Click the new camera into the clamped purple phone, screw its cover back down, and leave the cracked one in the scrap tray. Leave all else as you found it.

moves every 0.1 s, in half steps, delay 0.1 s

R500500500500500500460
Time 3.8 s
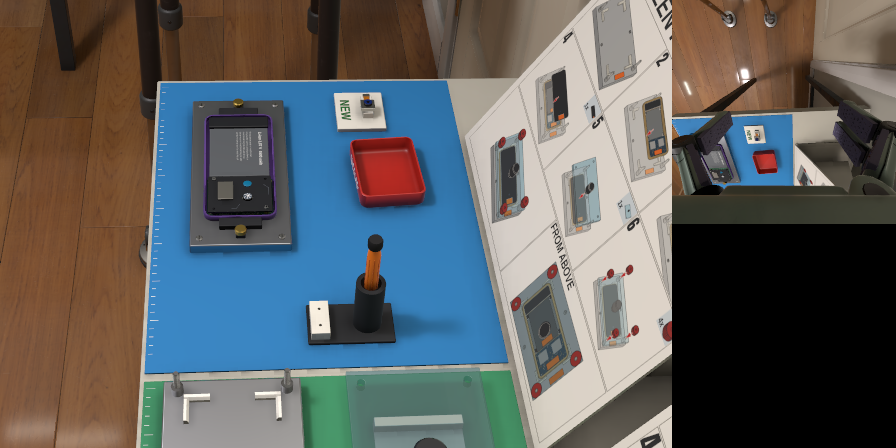C546 R538671530500600500600500500120e556633615

R497500483500502500460e499476490
R493498459500502500460e498452470
R488498432500504500460e508450438
R484498411500508500460e519466409
R481496397500508500460e525482387
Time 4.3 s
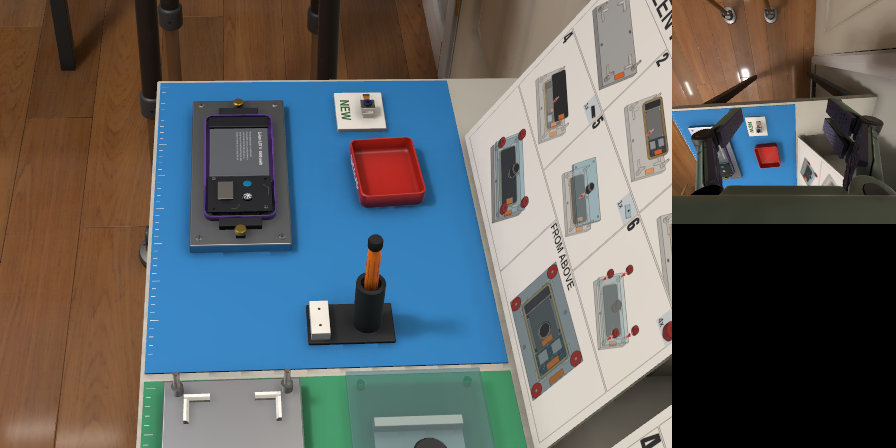C546 R536670517500600501600500497091e558624603

R478496394499508499460e522496384
R479496393499508499460e515498385
R479498393497508500460e503494388
R479498390497508500467e495492388
R479498390499508499500e489494391
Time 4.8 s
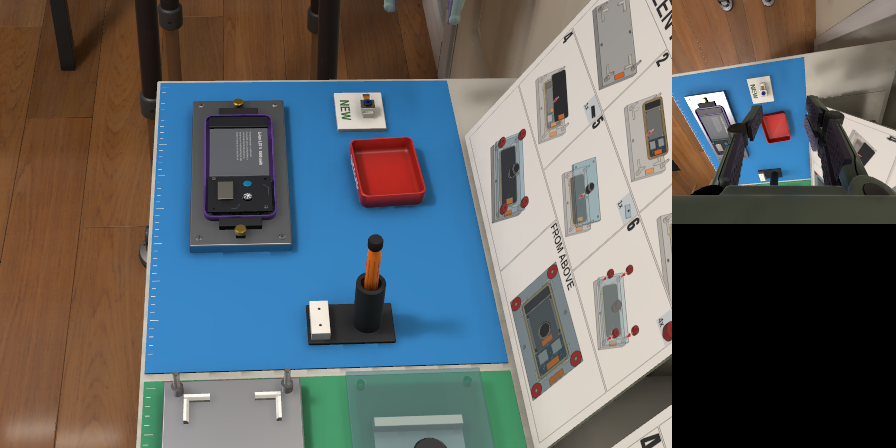C546 R531670489500600501599500490045e561622573

R479496393499508499500e482496395
R481496394497508500500e477500398
R481496391497510500500e471502398
R481498391497510500500e465504401
R479498390499508499500e458506400
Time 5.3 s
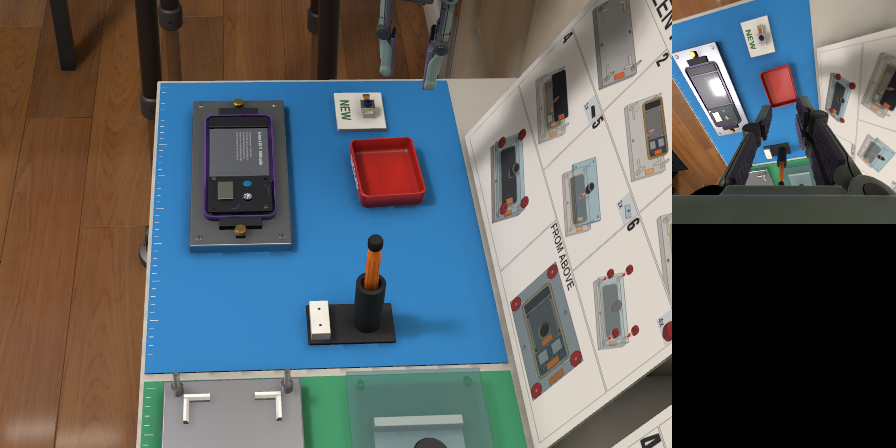C546 R525668462500600501598500482030e554622546

R481498391499508499500e451508401
R481498391499508499500e443508401
R481498391497508500500e437512407
R478498391497510500500e427514406
R482500395499512499500e416514409
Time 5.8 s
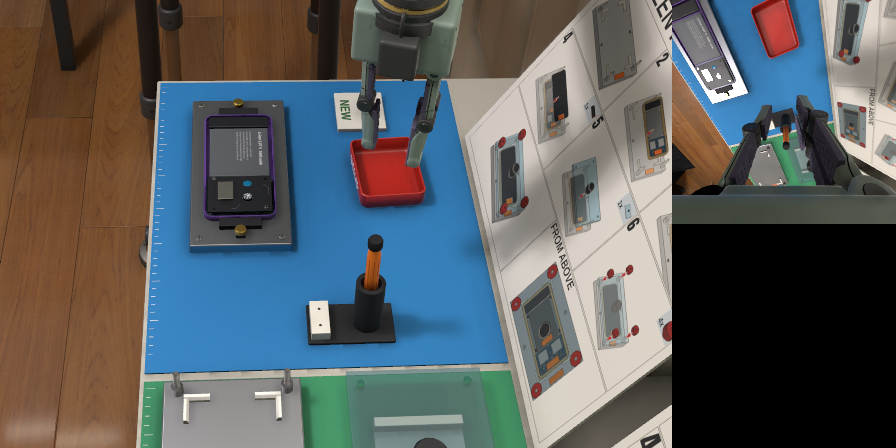C546 R520668434500600501597501475030e538625520

R484502405499514499500e412510419
R488502427499510499500e420506441
R494500455499506499500
R498500482
hold
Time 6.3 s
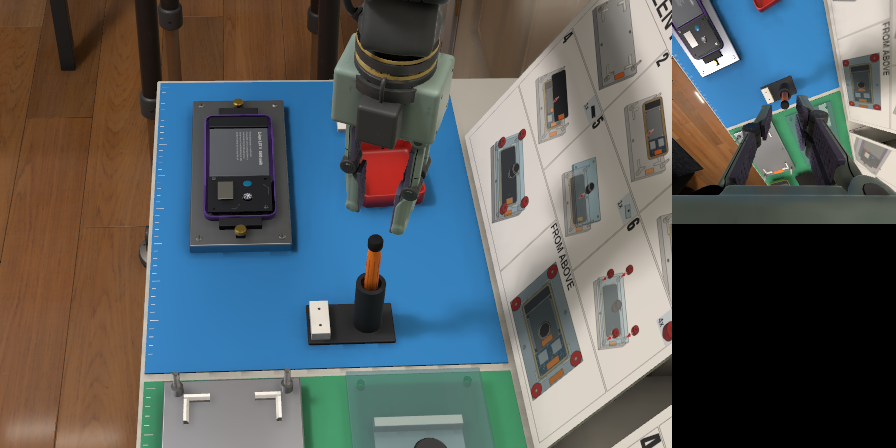C546 R517668418500600501595500468030e520627505

hold
R500500500
hold
hold
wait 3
R499520499
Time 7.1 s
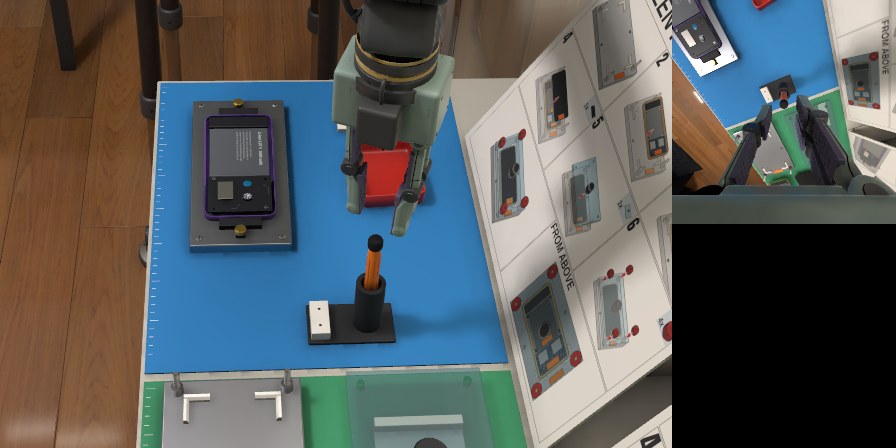C546 R517668418500600500595500468030e521626505

R499540496500502500500
R500554494
R499556496
R501558499
R501556499e516520507
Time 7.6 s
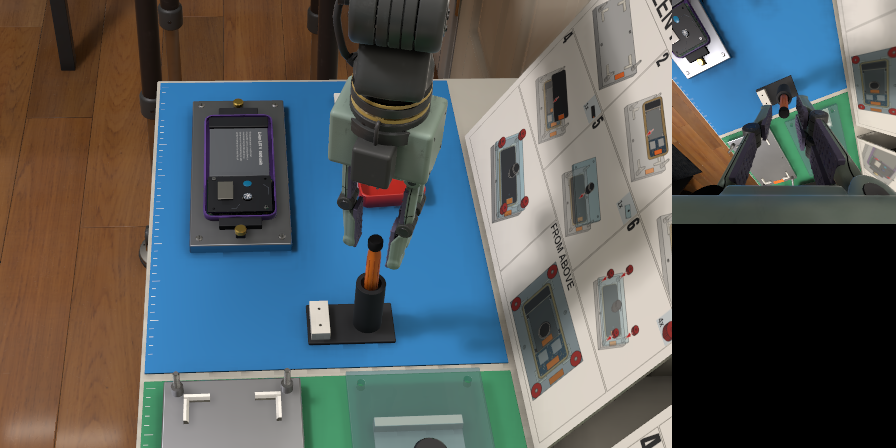C546 R517680417500600500594500467030e524633505

R500550500
R497540500
R500524500
hold
hold
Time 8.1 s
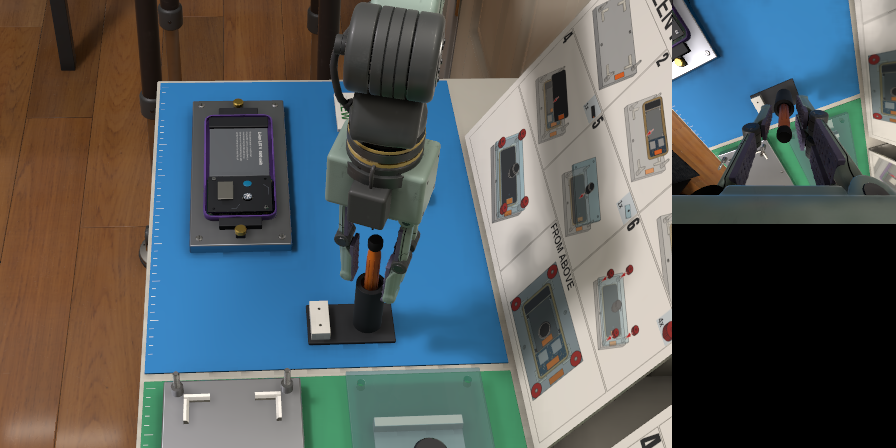C546 R517689417500600500594500467030e526636506

R500500500499500501470
hold
R500500500
hold
hold
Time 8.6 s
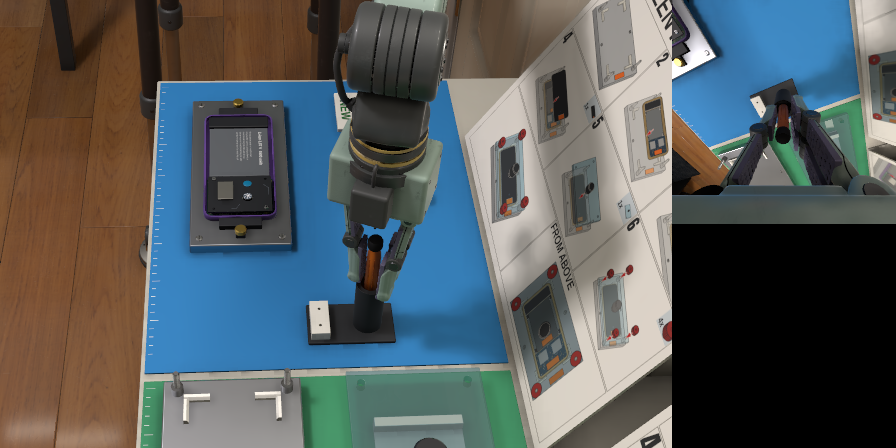C546 R517689417500600500594500467010e527636506

hold
hold
hold
hold
hold
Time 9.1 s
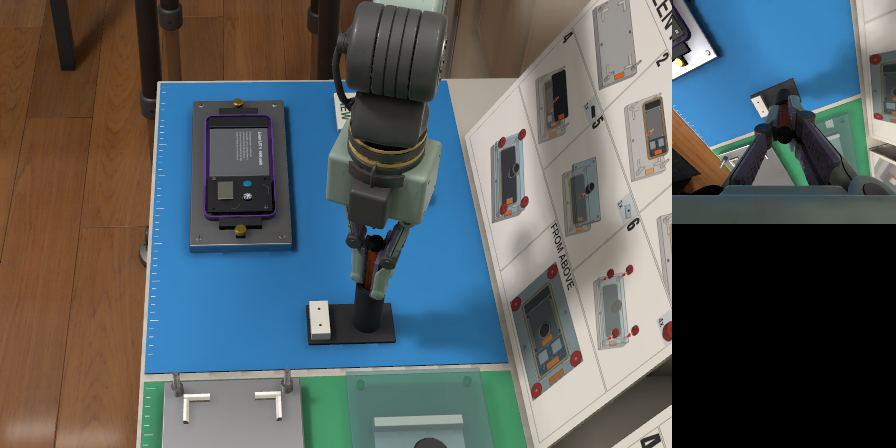C546 R517689417499600500594501467009e527636506

R501474499
R501446499
R500420500
R499416504499504499500
R493434510500528500500e489464506
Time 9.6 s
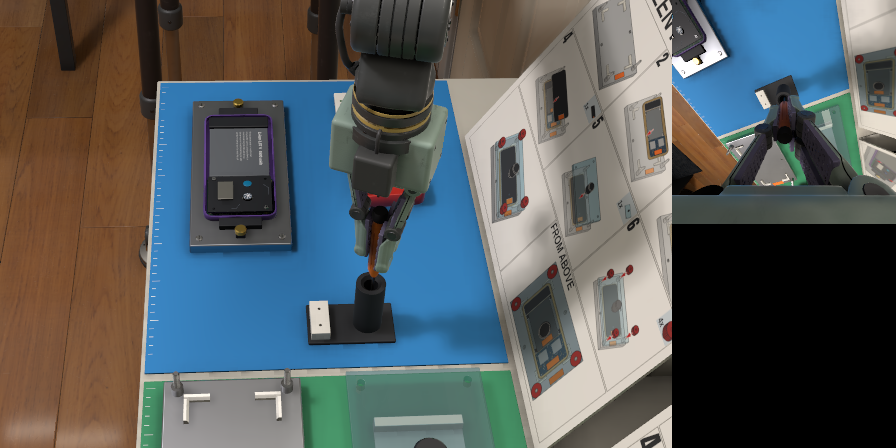C546 R517675417500600500594500466009e524631506

R486458517501556499500
R480482526501582499500
R479498530500596500500e531496522
R479506533501602501500e533500524
R476506533501602501500e528504520
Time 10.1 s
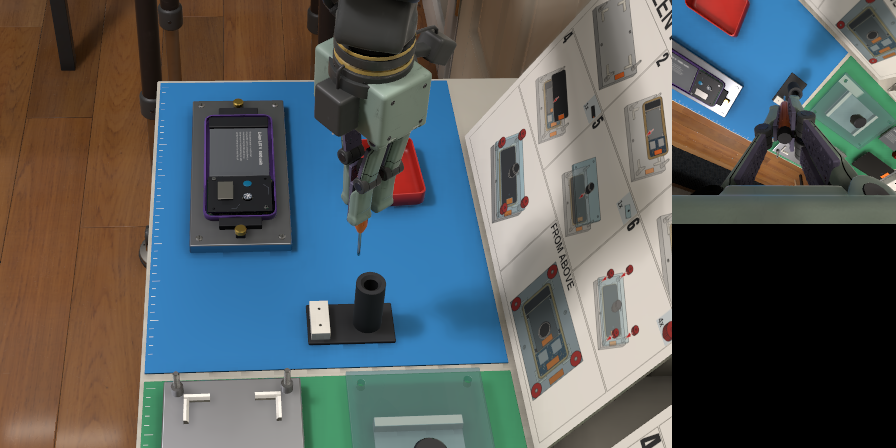C546 R512670423500600500549499413009e529627511

R475508531500604500500e528506520
R476508530500602500500e526508517
R476508533501604499500e524510518
R476508533503604500500e520512514
R478508531503602500500e517512511
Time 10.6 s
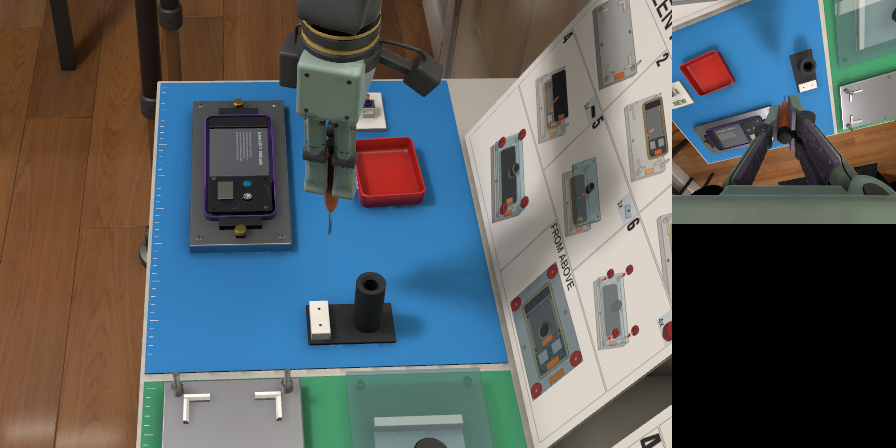C546 R506673432501600500459500409009e535629515

R478506531501602501500e518512513
R476506533500604500500e520514514
R475506531500604500500e516514510
R476508530501604501500e513516507
R476510533501604501500e513516507
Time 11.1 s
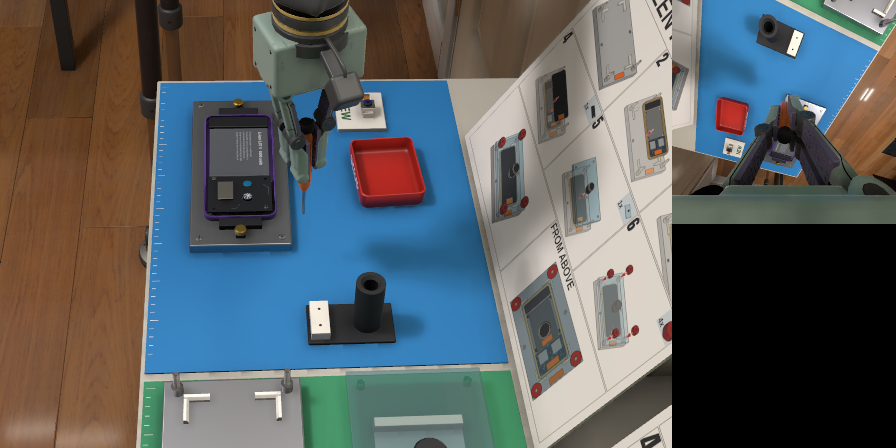C546 R500674440500600500403500478009e540633518

R476514536500596500500e516518510
R475518537500580500500e514518508
R473526536500548500500e516516513
R475530534e513518510
R483522520e507514504
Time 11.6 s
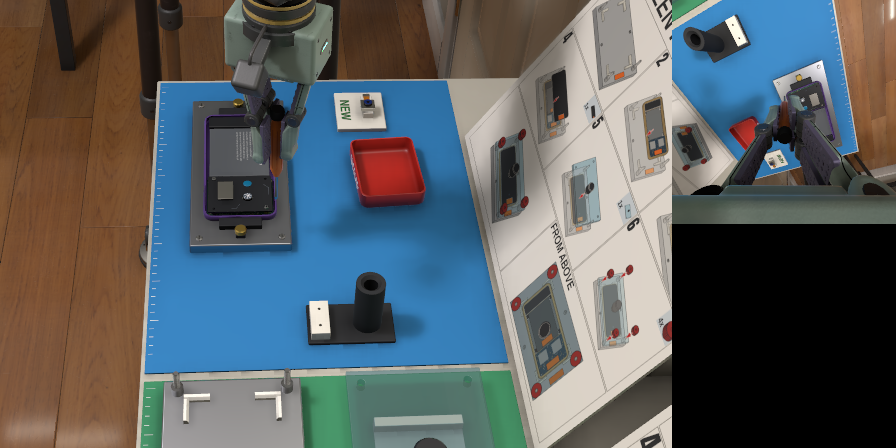C546 R493680449500600499406501534009e544637522

Re503502503
R500500500
hold
hold
hold
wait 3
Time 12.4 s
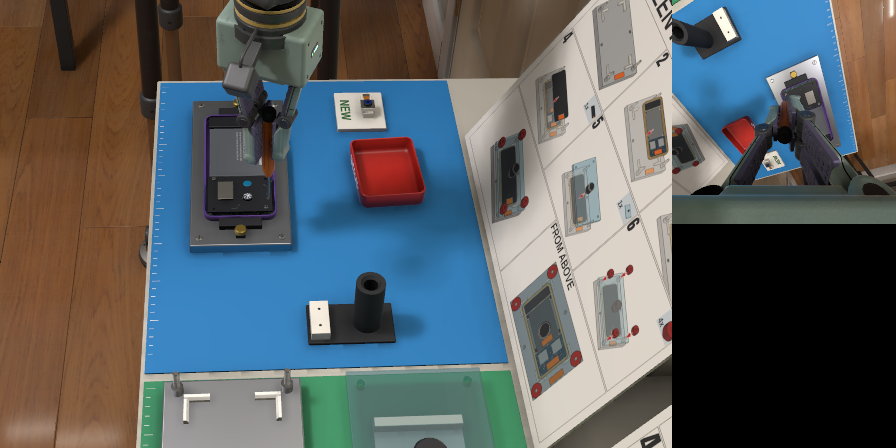C546 R492681450500600499406500534009e544638522

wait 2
R499506501
R497512503
R497514503
R499512501
R500512500
R500510500
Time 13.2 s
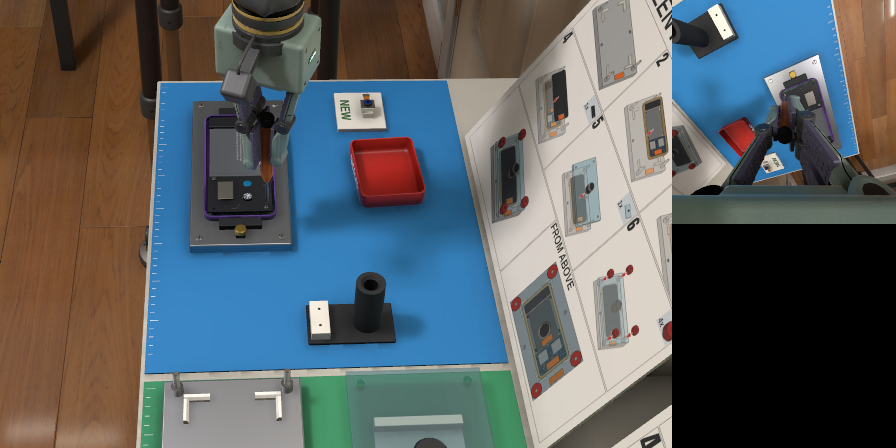C546 R492683450500600499406500534009e545639522

R500506500
hold
hold
R500502500501478501500
R500502500501452501500
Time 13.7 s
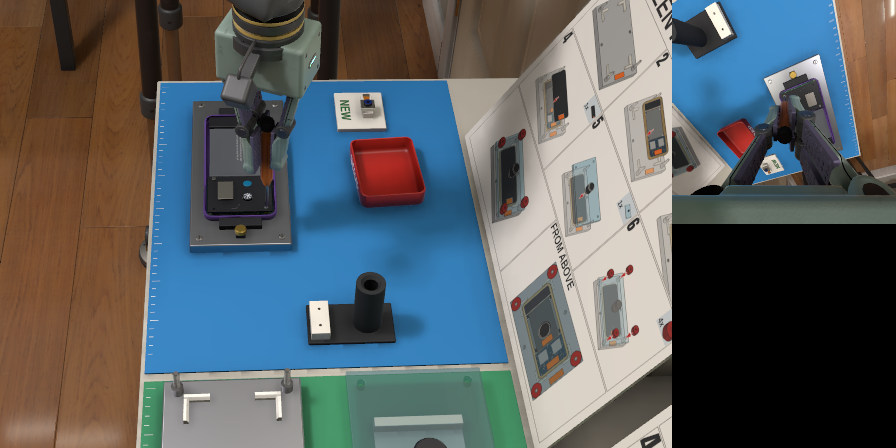C546 R492684450500600499404500528009e545640522

R500502500500422500500e500490503
R500502500500400500500e499480504
R500502500500390500500
R499502501500386500500e499482504
R499502501500386500500
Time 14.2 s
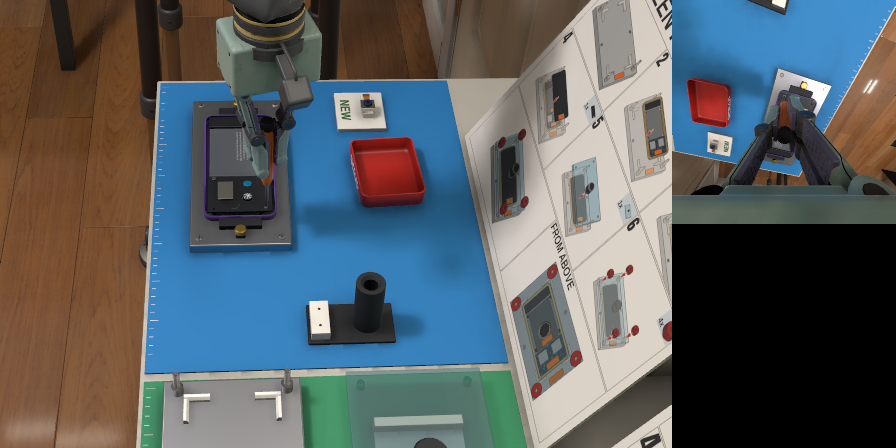C546 R492684450500600500415500447009e545636523

R499502501500388500500e497480503
R499502499501388501500e496476504
R499502499501388501500
R499502499500388500500e496478504
R497502500500388500500
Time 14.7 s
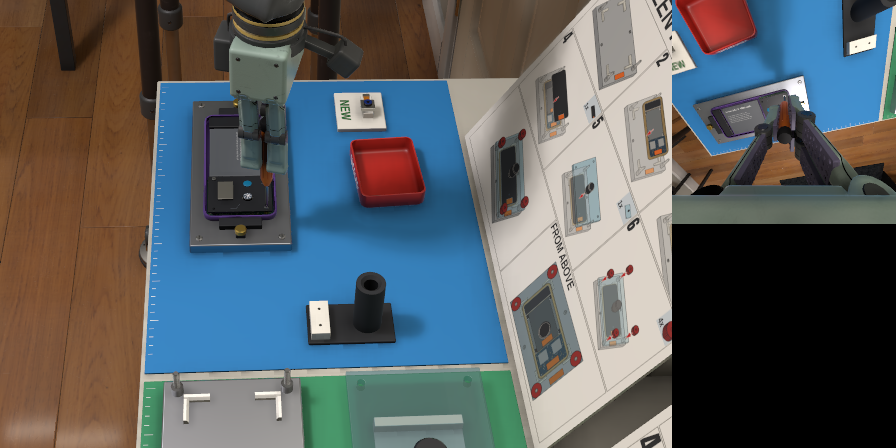C546 R492684450500600500499500400009e544631524

R499502499500386500500e494472506
R499502499500386500500
R499502499500388500500e493474504
R499502499500388500500e497492500
R499502499500388500500
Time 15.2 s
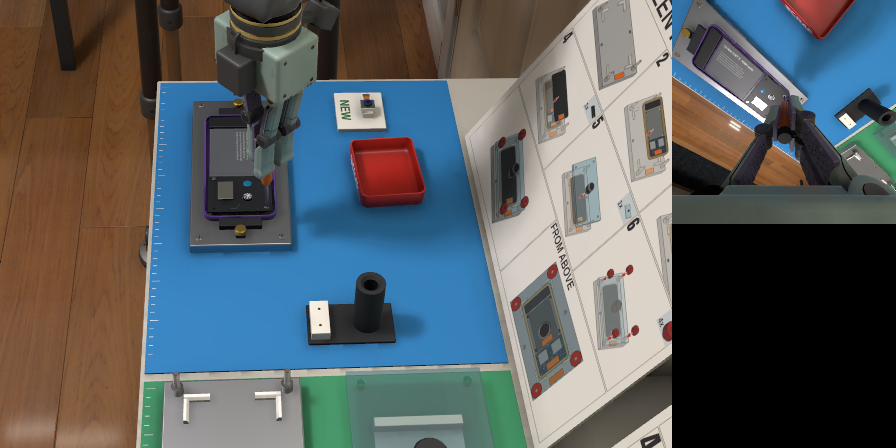C546 R491684450500600500584500445009e543625525

R500502497500386500500
R500502497500386500500e500502500
R501502499499386501500e504512499
R501502499499388501500
R501502499499390501500e501502501
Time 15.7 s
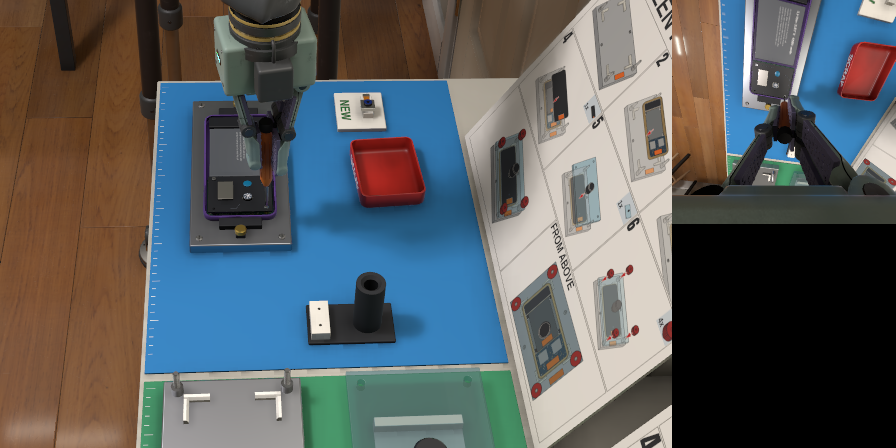C546 R491684450500600500591500542009e543626525

R501502499500390500500
R501502499500390500500
R501502499500390500500e503504500
R500502500500392500500e506512500
R500502500500418500500
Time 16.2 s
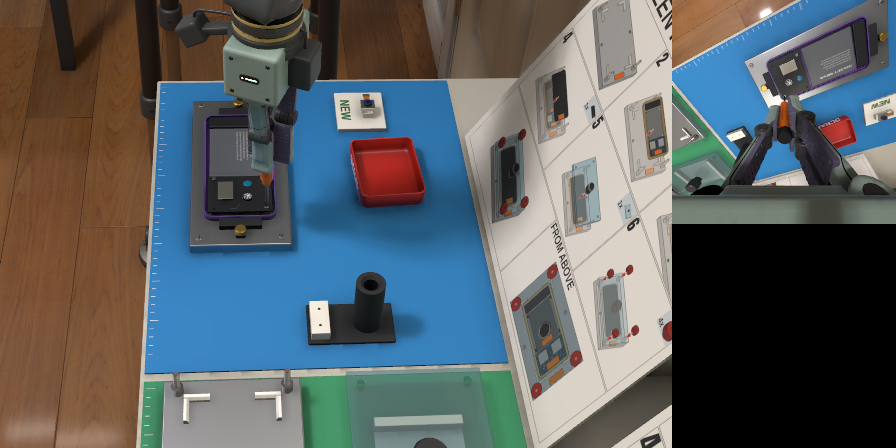C546 R492684450500600500515500599009e543626524

R500502500499452501500
R500498500499480501500
R500494500500498500500
R500494500500522500500
R500496503500548500500
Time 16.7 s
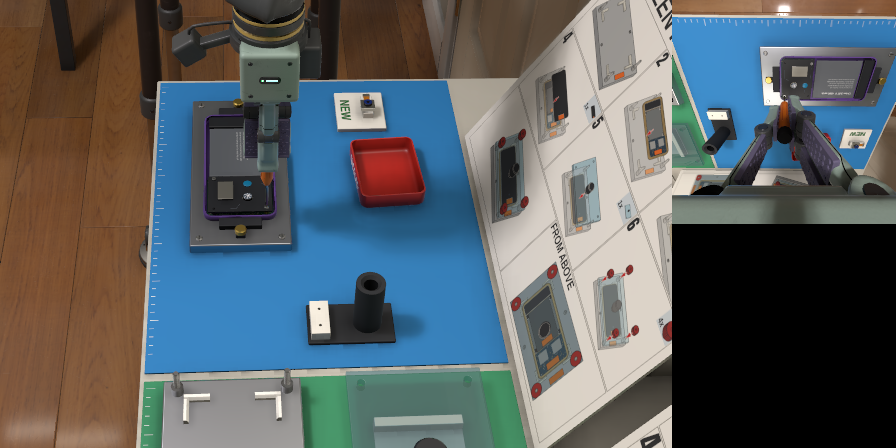C546 R492684450500600500499500600009e543626525

R501500504500576500500e506518497
R501500501500600500500
R500500500500610500500e504520496
R500500500500612500500e500508497
R500500500499612499500e500506497
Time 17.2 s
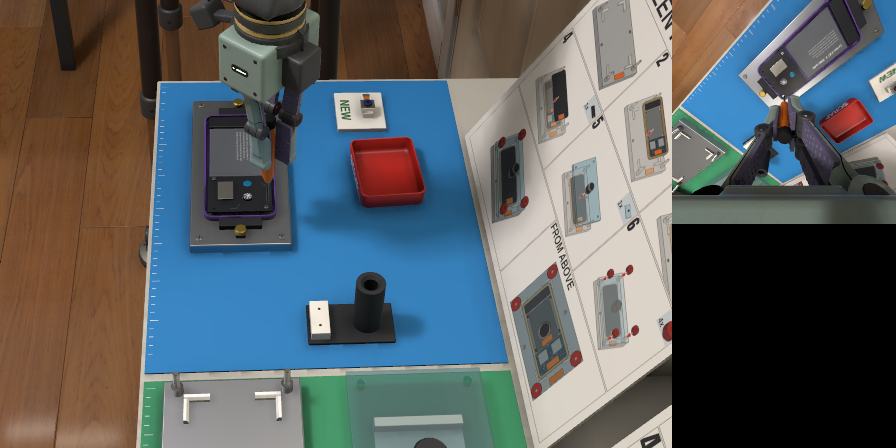C546 R492684450499600500574500567009e544630524

R500500500499614499500
R500500500500614500500e501520493
R500500500500612500500
R500500500500614500500e501516496
R500500500500612500500
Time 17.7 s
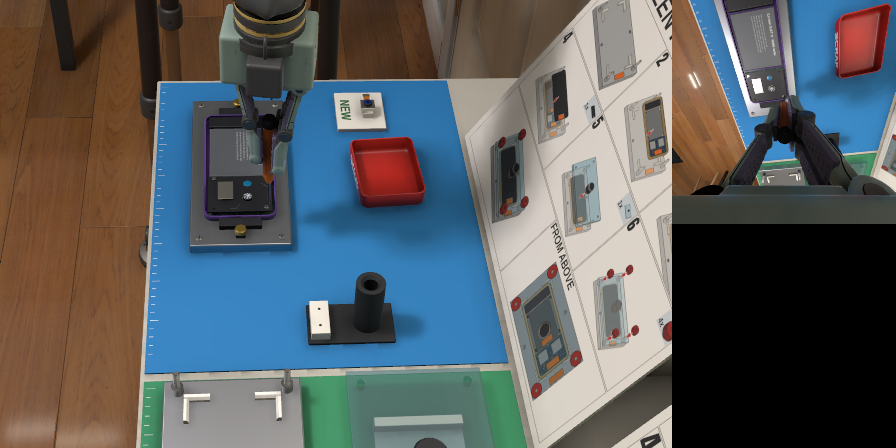C546 R492683450499600500596501472009e545635523

R500500500499612499500e501518496
R500500500499612499500e500518494
R500500500499614499500e500512497
R500500500500612500500
R500500500500612500500e500512497
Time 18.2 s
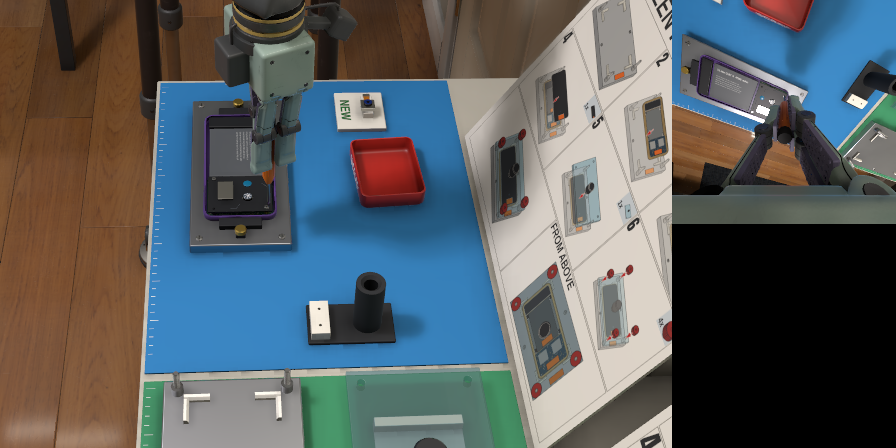C546 R492683450500600500528500404009e545640522

R500500500500614500500
R500500500500612500500e500488503
R500500500500614500500e499484501
R500498500499612499500e499496499
R500500500499612499500e500512497
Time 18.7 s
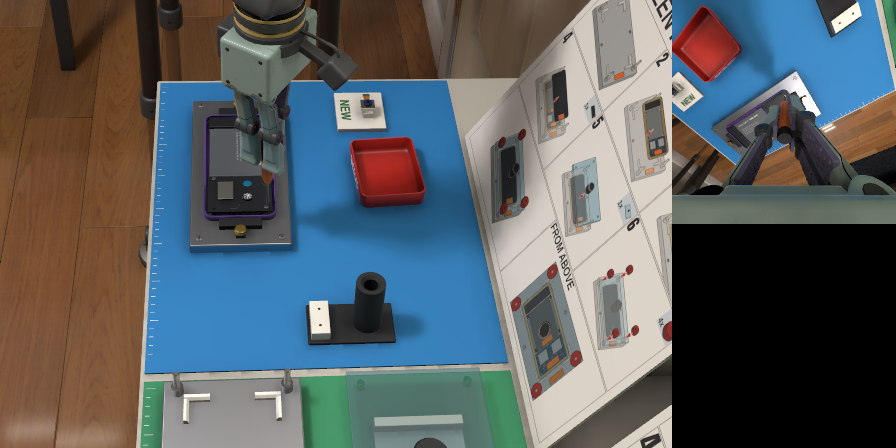C546 R492683450500600500433500426009e545639522

R500502500500612500500
R500500500500608500500e500498500
R500500500500580500500e500476506
R500500500499548499500
R500504500500522500500
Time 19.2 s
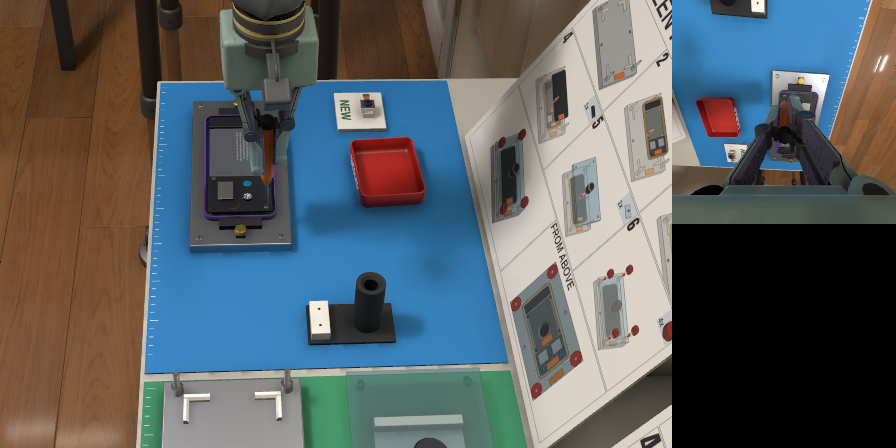C546 R492683450500600500400500494009e545638522

R500508500
R500506500
hold
hold
R500502500500476500500e500492503
R500502500500450500500
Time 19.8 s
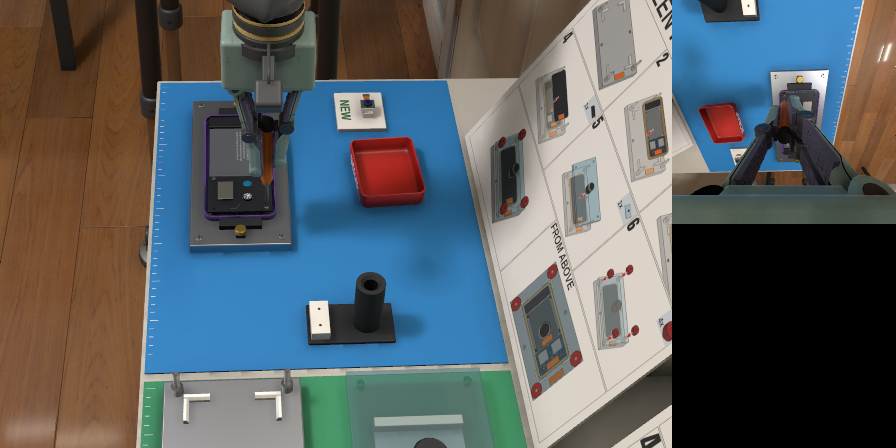C546 R492684450500600500400500497009e545639522

R500502500500422500500e501484507
R500502500500402500500
R499502501500388500500e500482506
R499502501500386500500
R499502501500388500500e497476506
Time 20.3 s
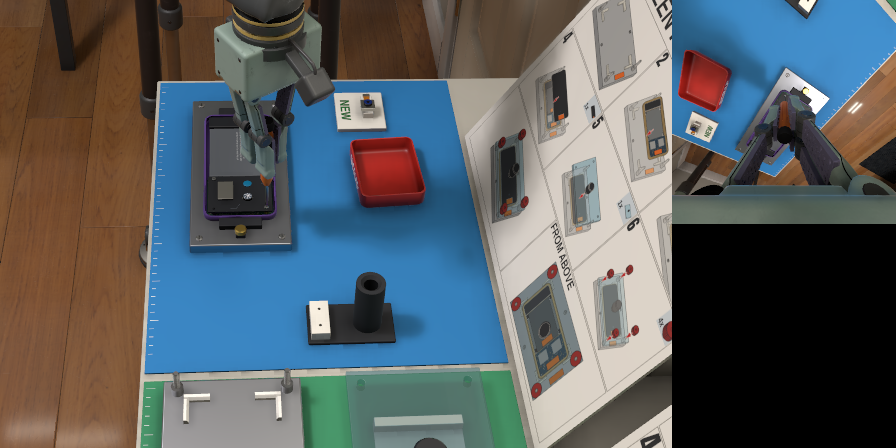C546 R492684450500600500433500425009e545634523

R499502499500388500500
R499502499500388500500e496478504
R499502499500388500500
R499502499500388500500e494478503
R499502499500388500500e493472504
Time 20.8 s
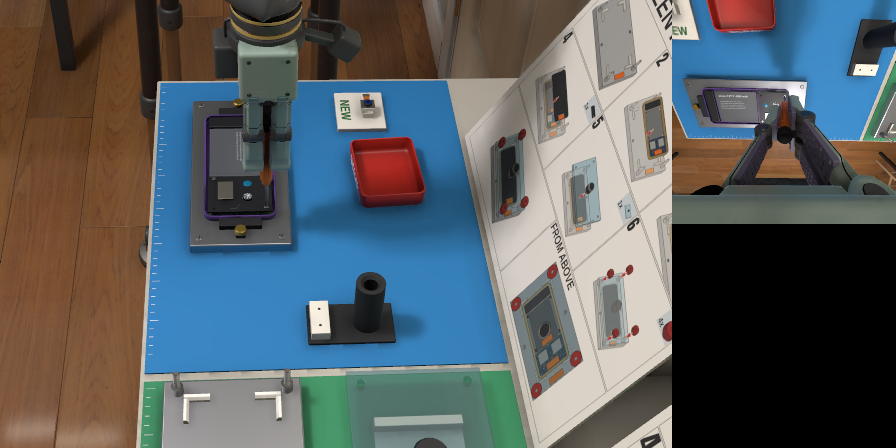C546 R491684450500600500528500404009e544629524

R499502499500388500500
R499502499499388501500
R500502497499386501500e500502500
R500502497500386503500
R500502497501388501500
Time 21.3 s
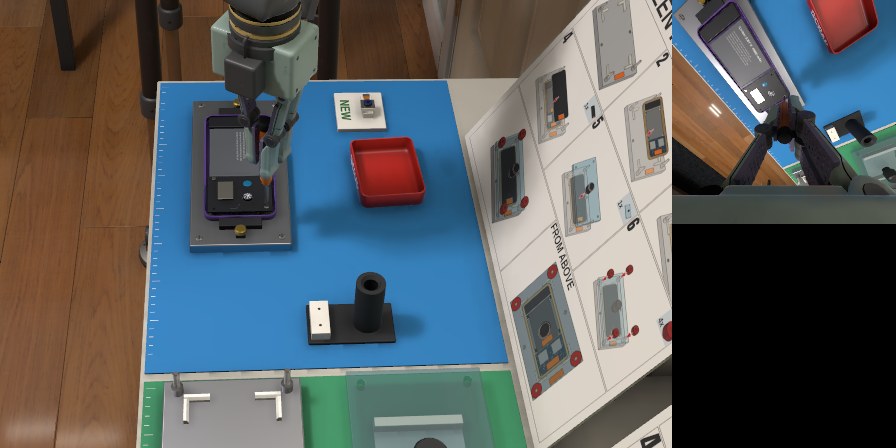C546 R491684450500600499596500472009e543626525

R500502497500388500500e500504497
R500502500500386500500
R501502499499386501500
R501502499499386501500e503502503
R501502499500386500500
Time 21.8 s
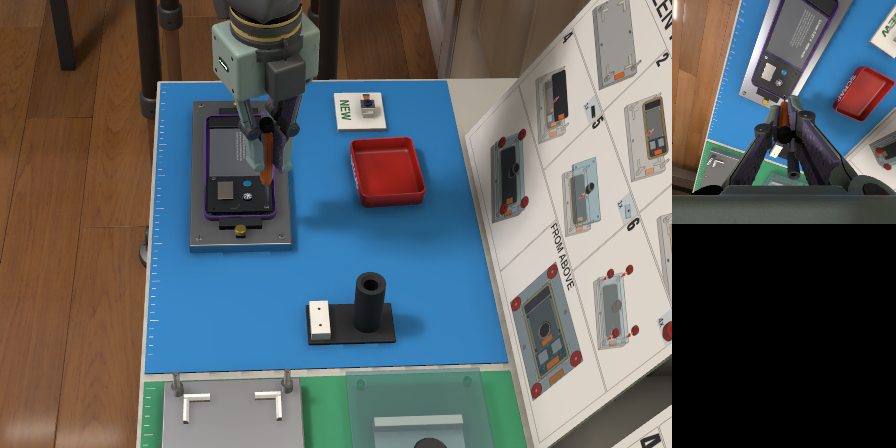C546 R492684450500600500574500567009e543625525

R501502499500388500500
R501502499500392500500e503508500
R500502500500420500500
R500502500499454501500
R500498500499480501500
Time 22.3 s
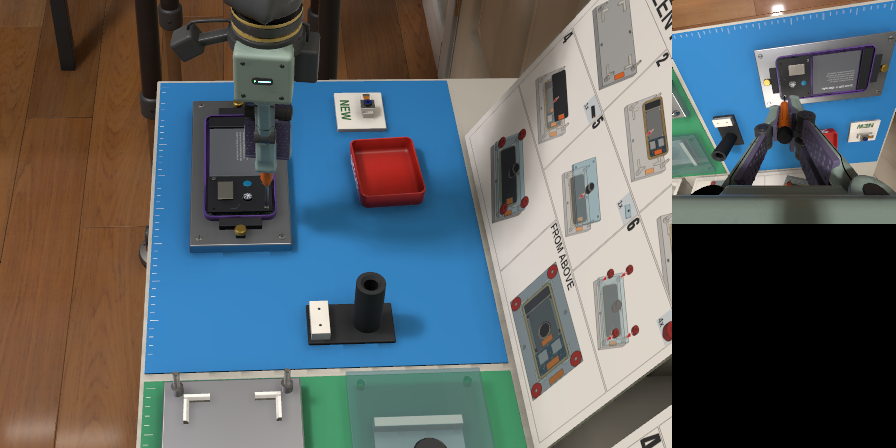C546 R492684450500600500499500600009e543626525

R500494500500496500500
R501494501500522500500
R500496503500548500500
R501500501500576500500e506516497
R500500500500598500500
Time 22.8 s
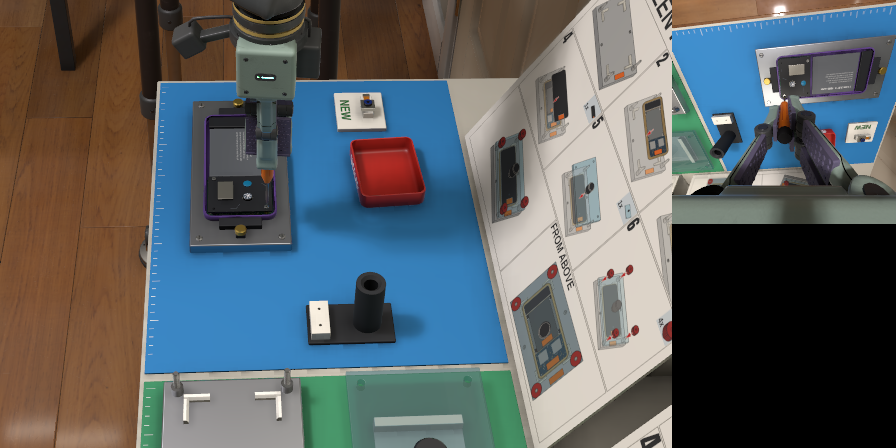C546 R492683450500600500515500599009e543628525

R500500500500612500500e504522496
R500500500500614500500e501510499
R500500500499612499500
R500498500499614499500e503512497
R499500501500612500500
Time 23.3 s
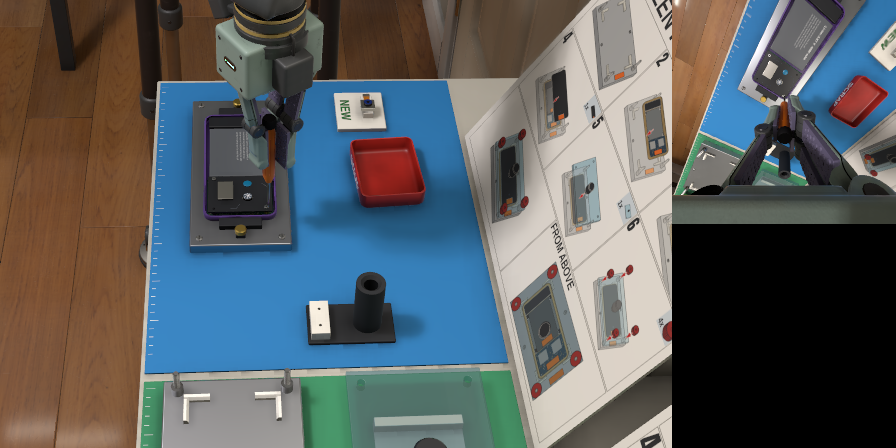C546 R492683450500600500591501541009e544632524

R500500500501612499500e501518496
R500502500500612500500
R500500500500612500500e501518496
R500500500500614500500
R500500500499614499500e501512499
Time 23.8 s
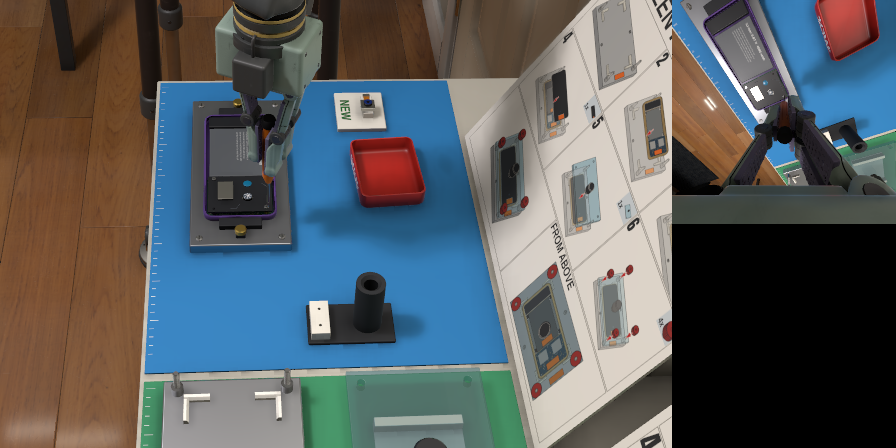C546 R492683450499600500583500445009e545637522

R500502500499612499500
R500500500500612500500e501512499
R500500500500612500500
R500500500500614500500e499506496
R500500500499616499500e499486501
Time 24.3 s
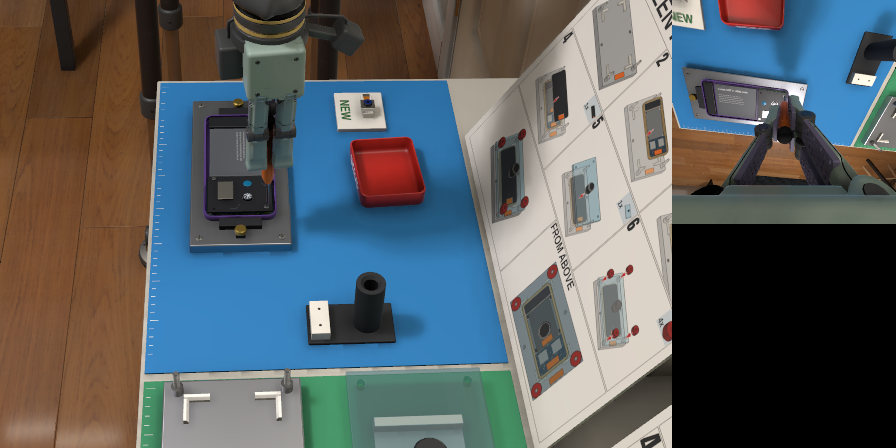C546 R492683450499600500499500400009e545641521

R500500500499614499500e499486501
R501498501500612500500e500500500
R500500500500612500500
R500500500500614500500e500512497
R500500500500606500500e499488501
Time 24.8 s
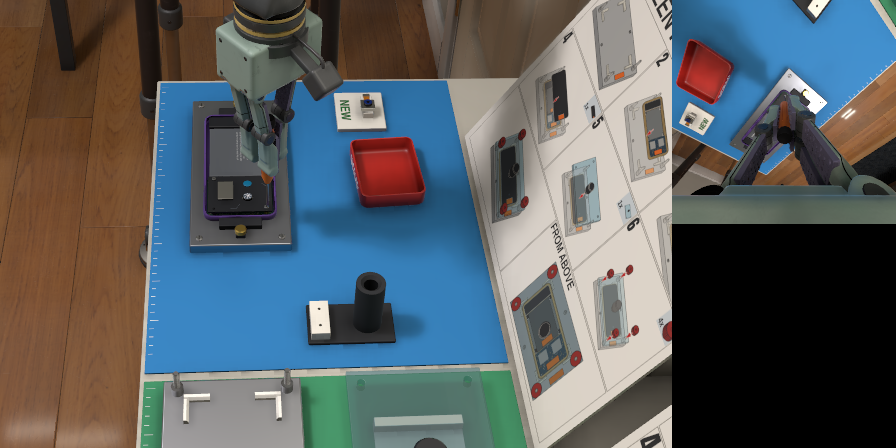C546 R492683450500600500414500449009e545641521

R500500500500580500500e500478506
R500500500499548499500
R500504500499522499500
R500508500
hold
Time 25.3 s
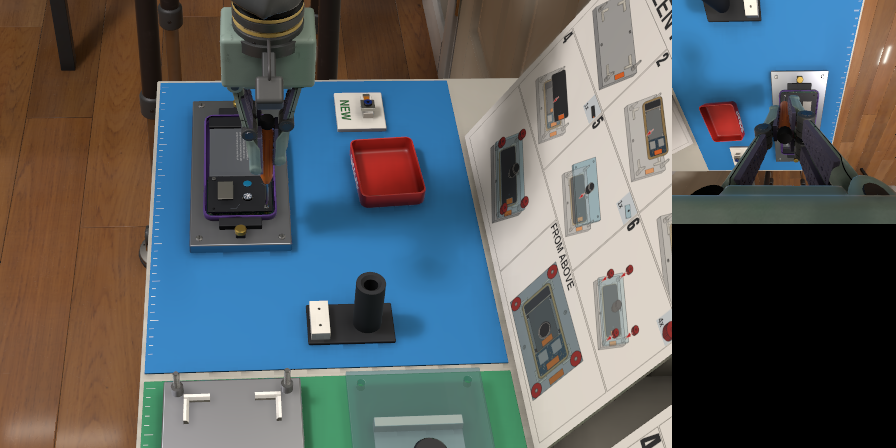C546 R492684450500600499400500497009e545639522

hold
R500502500
R500498500
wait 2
R500502500
R500506500
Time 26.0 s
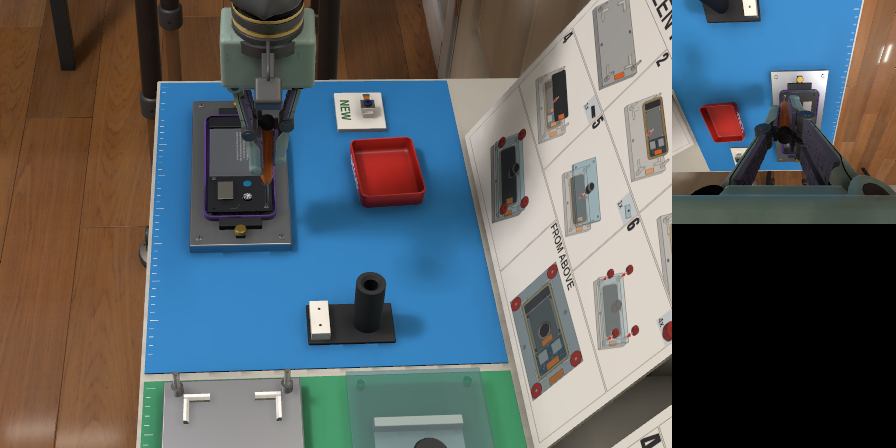C546 R492684450500600499400500497009e545639522

hold
hold
R500502500501478501500e500492503
R500502500501452501500
R500502500500422500500
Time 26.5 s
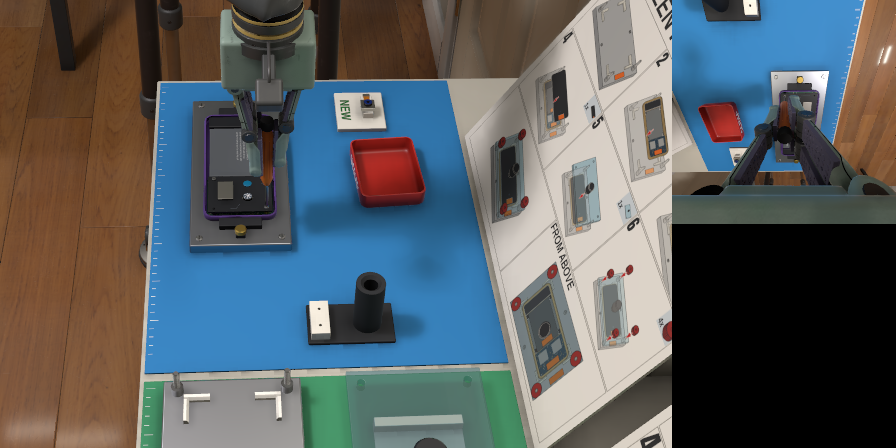C546 R492684450500600500401500487009e545638522

R499502501500400500500e501484507
R499502501500390500500
R500502500500388500500e499482504
R500502500500386500500e497480503
R500502500500386500500e497476506
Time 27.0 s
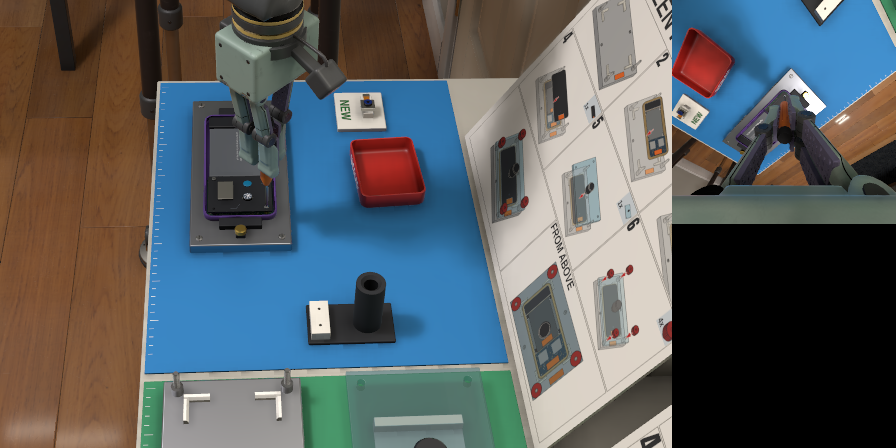C546 R492684450500600500449500414009e545634523

R497502500500386500500
R499502499500386500500e494478503
R499502499501386501500e493472504
R499502499501388501500
R499502499500388500500e493476504
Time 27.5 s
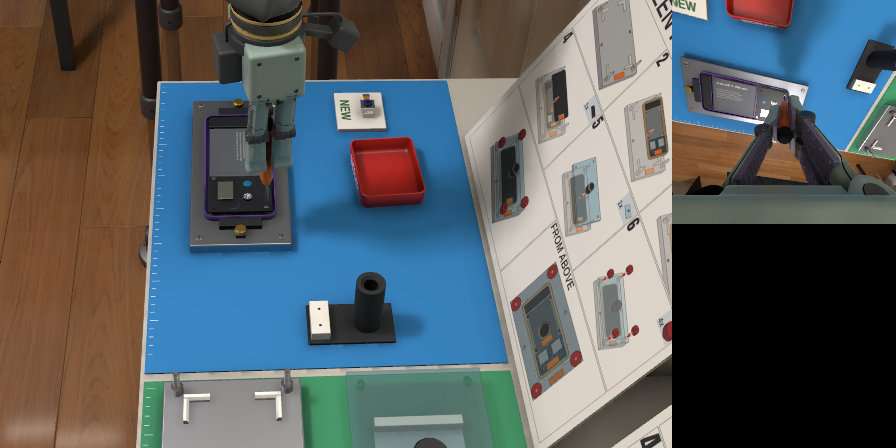C546 R492684450500600500546500411009e543628524

R499502499500386500500
R499502499500388500500e500500500
R499502499500386500500
R499502499500386500500
R500502497499386501500e503506500
